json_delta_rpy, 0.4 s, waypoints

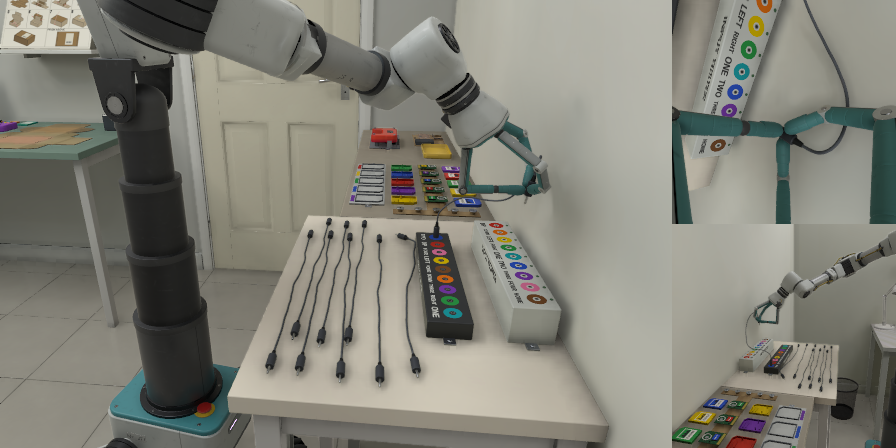R 737 -44 178, 62 20 -75, 77 -2 63, 7, tips 0 -8 165, 8 3 166, -12 6 167. Base. Camera 611 -817 426, -24 90 -38, 97 25 0

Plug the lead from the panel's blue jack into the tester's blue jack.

{"arm": {"position": {"x": 10.9, "y": 1.9, "z": -89.2}, "rotation": {"roll": 0.4, "pitch": -1.0, "yaw": -0.5}, "grip": 0.00, "thumb": {"thumb_x": 0.0, "thumb_y": 0.3, "thumb_z": -0.4}, "index": {"index_x": -13.0, "index_y": 1.9, "index_z": -6.1}, "middle": {"middle_x": 13.2, "middle_y": -5.3, "middle_z": -8.8}}, "base": {"forward": 0.0, "left": -0.1, "turn_left": 0.0}}
